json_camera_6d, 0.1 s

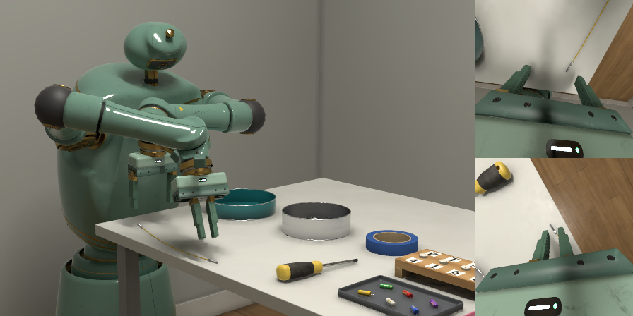R -61 155 1640, 18 95 -25, -92 8 -38, 18. L -206 104 1917, -5 96 27, -81 12 -57, 89. Camera 524, -1 -98 -19
{"right": {"position": [-0.061, 0.155, 1.640], "rotation": [0.339, -0.301, -0.891, -0.923, 0.078, -0.377], "gripper": 0.018}, "left": {"position": [-0.206, 0.104, 1.917], "rotation": [0.584, 0.247, -0.773, -0.810, 0.123, -0.573], "gripper": 0.089}}

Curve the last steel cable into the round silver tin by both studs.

{"right": {"position": [-0.057, 0.170, 1.637], "rotation": [0.560, -0.327, -0.761, -0.770, 0.134, -0.624], "gripper": 0.018}, "left": {"position": [-0.201, 0.119, 1.915], "rotation": [0.459, 0.246, -0.854, -0.888, 0.099, -0.449], "gripper": 0.089}}
